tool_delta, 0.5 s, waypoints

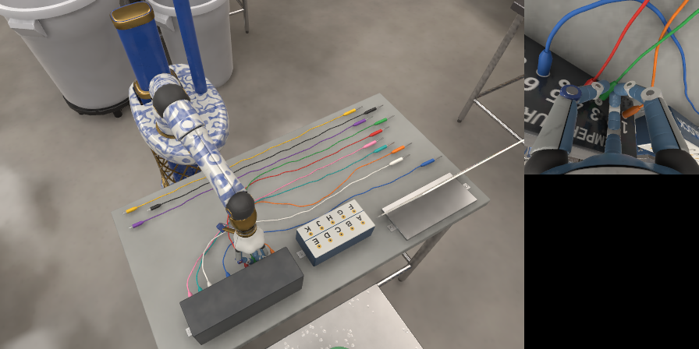R -63 1076 424, 9 98 -18, 82 3 58, 6, tips 0 -12 145, 7 9 143, -4 9 143. Base. Camera 2007, -3 83 56, 100 4 0

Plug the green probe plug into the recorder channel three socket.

R496499493500494500521t500528481i472479473m524479475 B500500500
